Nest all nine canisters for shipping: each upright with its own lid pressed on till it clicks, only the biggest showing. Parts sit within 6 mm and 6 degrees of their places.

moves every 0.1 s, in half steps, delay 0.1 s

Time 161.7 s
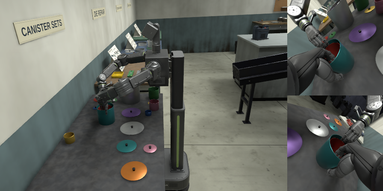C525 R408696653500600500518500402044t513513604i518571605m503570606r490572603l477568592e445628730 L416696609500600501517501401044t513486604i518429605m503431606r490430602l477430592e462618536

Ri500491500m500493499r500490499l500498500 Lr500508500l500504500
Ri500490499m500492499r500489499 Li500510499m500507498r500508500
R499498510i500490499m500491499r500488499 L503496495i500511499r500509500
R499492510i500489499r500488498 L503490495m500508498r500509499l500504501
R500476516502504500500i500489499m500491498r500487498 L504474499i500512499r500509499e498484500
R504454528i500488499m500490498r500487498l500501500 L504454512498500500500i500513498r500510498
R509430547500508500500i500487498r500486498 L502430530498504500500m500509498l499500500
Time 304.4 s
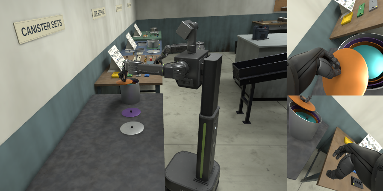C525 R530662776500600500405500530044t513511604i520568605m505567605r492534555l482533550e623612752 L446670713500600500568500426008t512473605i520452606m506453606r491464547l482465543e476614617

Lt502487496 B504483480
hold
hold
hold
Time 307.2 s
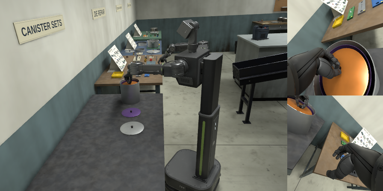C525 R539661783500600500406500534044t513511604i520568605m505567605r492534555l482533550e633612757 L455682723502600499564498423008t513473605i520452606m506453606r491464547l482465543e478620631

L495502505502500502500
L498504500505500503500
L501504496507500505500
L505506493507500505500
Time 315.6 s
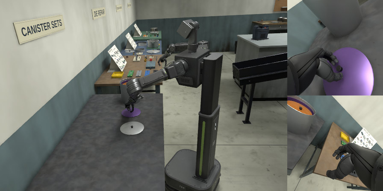C525 R539661783500600500406500534044t513511604i520568605m505567605r492534555l482533550e633612757 L458723661501600500564499423029t513482604i520441605m505441605r492466555l482467550e475636580

Lt500496500i500505500m500505500
L502504498i500505500m500505500
Lt500496500i500505500m500505500
L500502498t500496500i500505500m500505500
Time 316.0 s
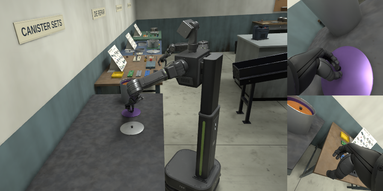C525 R539661783500600500406500534044t513511604i520568605m505567605r492534555l482533550e633612757 L458724661500600500564499423020t513479604i520447605m505447605r492466555l482467550e476637581

L500502498t500496500i500505500m500506500
Lt500496500i500505500m500506500
Lt500496500i500506500m500506500
L502500498t500501500m500501499
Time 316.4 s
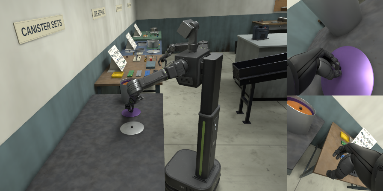C525 R539661783500600500406500534044t513511604i520568605m505567605r492534555l482533550e633612757 L458724661500600500564500423011t513475605i520451606m506453606r492466555l482467550e476637581

L504496497t500495499i499503499m500502499
L504488497t501490497i499504498m499504498r500500498l500500498
L502474498t501486495i498505497m499505497l501500498
L500448502t501489497i499505498m500504498r500500497
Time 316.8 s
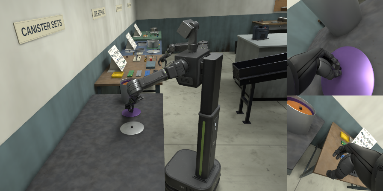C525 R539661783500600500406500534044t513511604i520568605m505567605r492534555l482533550e633612757 L458724661500600500564499423009t513475604i520452606m505454605r492466554l482467549e476637581

L499420508t501489498i498507498m500505498l501499498
L498390514t500490497i498508497r500500498e488438490
L499370518t501488497m499506498r500500498l500500498e488426490
L499358518r500500498l500500498
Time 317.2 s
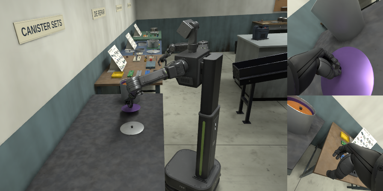C525 R539661783500600500406500534044t513511604i520568605m505567605r492534555l482533550e633612757 L458711663500600500564500423008t513474604i520452606m505454605r492466552l483466547e475631579

L499354520r500500498
L499352520r500500498l500500498
L497354523
L497366535e495438519
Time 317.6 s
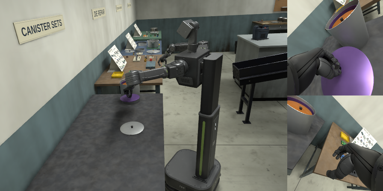C525 R539661783500600500406500534044t513511604i520568605m505567605r492534555l482533550e633612757 L457688666500600500564500423008t513473604i520452606m504455606r492466549l482466544e474620577

L493382552r500499498l500499499e491440538
L490412582
L486442609
L485468630
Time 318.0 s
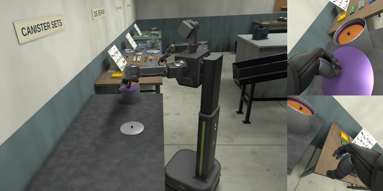C525 R539661783500600500406500535044t513511604i520568605m505567605r492534555l482533550e633613757 L456670675500600500564499423008t513473604i520452606m504455606r492465548l482466543e473610581

L484486640
L485494644t500488496r500499500l500499500
L485498644e513510646
L485502642e524516650
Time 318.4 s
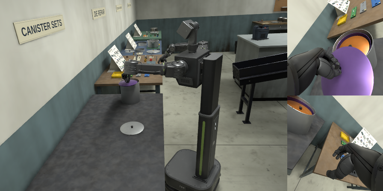C525 R539661783500600500406500535044t513511604i520568605m505567605r492534555l482533550e633613757 L453668698501600499564498423007t513473604i520452606m504455606r492465547l482465543e471609602

L484508636e536520644
L487512617
L489512593
L494506555
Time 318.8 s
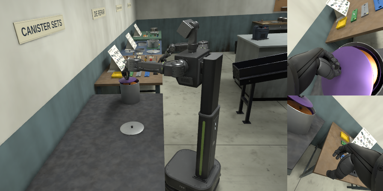C525 R539661783500600500406500535044t513511604i520568605m505567605r492534555l482533550e633612757 L451669720501600499564498423008t512473604i520452606m504455606r492464547l482465543e476612625

L496502525
hold
hold
hold
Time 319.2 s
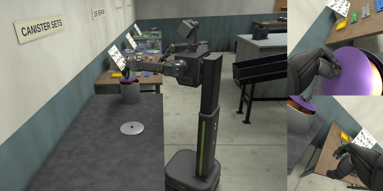C525 R539661783500600500406500534044t513511604i520568605m505567605r492534555l482533550e633612757 L450670725501600499564499423008t512473604i520452606m504455606r492464547l482465543e479614633

hold
hold
hold
hold
hold
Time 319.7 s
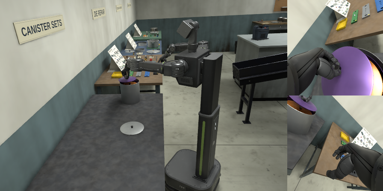C525 R539661783500600500406500534044t513511604i520568605m505567605r492534555l482533550e633612757 L450670725500600500564499423008t512473604i520452606m504455606r492464547l482465543e479614633

L521506491500500502500
L536512487499500504500
L536518487
L523518491
L509522495
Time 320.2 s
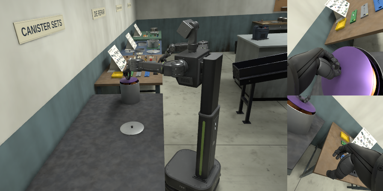C525 R539661783500600500406500534044t513511604i520568605m505567605r492534555l482533550e633612757 L454672724499600499564500423007t512473604i520452606m504455606r492464547l482465543e478614632

L503524495
L503520493
L505514493
L505510493
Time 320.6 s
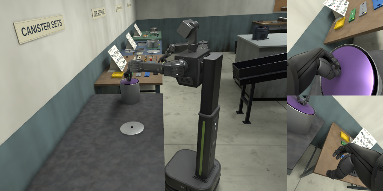C525 R539661783500600500406500534044t513511604i520568605m505567605r492534555l482533550e633612757 L455676724499600499564500423007t512473604i520452606m504455606r492464547l482465543e478616632

L503508495
L498506500
L495504505
L495504505502500502500
